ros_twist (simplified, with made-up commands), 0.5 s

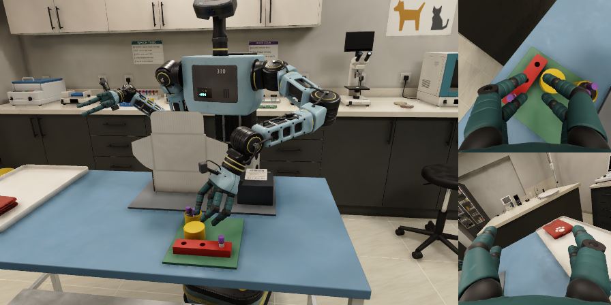R 292 -479 300, 100 0 -7, -3 -92 -38, 112, tips 19 -66 131, 19 66 131, -19 66 131, -19 -66 131. L 600 198 99, 42 -36 -83, -64 -77 1, 23, tips 19 19 131, 19 -19 131, -19 -20 131, -19 20 131. Base. Camera 1207 529 514, -87 -37 -33, -39 92 -2

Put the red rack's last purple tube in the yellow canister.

right_twist: {linear: {x: 0.000, y: 0.000, z: 0.000}, angular: {x: 0.00, y: 0.00, z: 0.00}}
right_gripper: {position: 0.112}
right_thumb: {thumb_x: 0.000, thumb_y: 0.000, thumb_z: 0.000}
right_index: {index_x: 0.000, index_y: 0.000, index_z: 0.000}
right_middle: {middle_x: 0.000, middle_y: 0.000, middle_z: 0.000}
right_ring: {ring_x: 0.000, ring_y: 0.000, ring_z: 0.000}
left_twist: {linear: {x: 0.034, y: 0.047, z: -0.003}, angular: {x: 0.01, y: 0.01, z: 0.17}}
left_gripper: {position: 0.023}
left_thumb: {thumb_x: 0.000, thumb_y: 0.000, thumb_z: 0.000}
left_index: {index_x: 0.000, index_y: 0.000, index_z: 0.000}
left_middle: {middle_x: 0.000, middle_y: 0.000, middle_z: 0.000}
left_ring: {ring_x: 0.000, ring_y: 0.000, ring_z: 0.000}
cmd_vel: {linear: {x: 0.000, y: 0.000}, angular: {z: 0.000}}
